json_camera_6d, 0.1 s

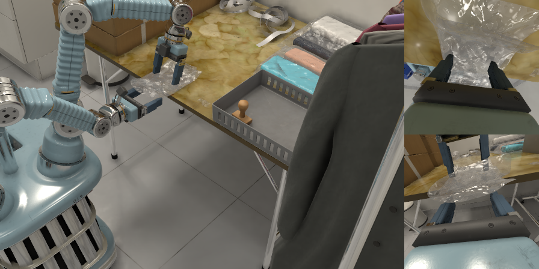R -176 -128 1628, 66 -43 62, 74 47 -47, 80. L -121 -199 1644, -23 84 49, 74 48 -47, 80. Camera 1738, 3 -73 -68
{"right": {"position": [-0.176, -0.128, 1.628], "rotation": [0.090, -0.772, -0.630, 0.745, 0.472, -0.472], "gripper": 0.080}, "left": {"position": [-0.121, -0.199, 1.644], "rotation": [0.629, -0.255, 0.734, 0.742, 0.477, -0.470], "gripper": 0.080}}

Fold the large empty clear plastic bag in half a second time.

{"right": {"position": [-0.176, -0.128, 1.628], "rotation": [0.090, -0.772, -0.630, 0.745, 0.472, -0.472], "gripper": 0.080}, "left": {"position": [-0.122, -0.197, 1.644], "rotation": [0.626, -0.241, 0.741, 0.743, 0.473, -0.473], "gripper": 0.080}}
